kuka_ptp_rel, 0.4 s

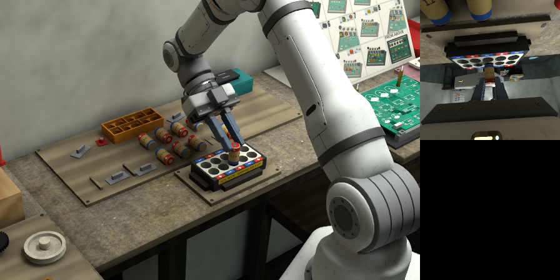R joints 28 48 92 -6 95 -5, 410 -214 78, -76 30 -58, -36 -93 -1, 21. Torso joints 463. Camera -92 792 848, 40 -72 -56, -86 -51 5

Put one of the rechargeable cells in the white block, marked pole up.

PTP_REL {A1 -0.02, A2 0.91, A3 -0.09, A4 0.02, A5 -0.81, A6 0.10}
GRIP(10.9)
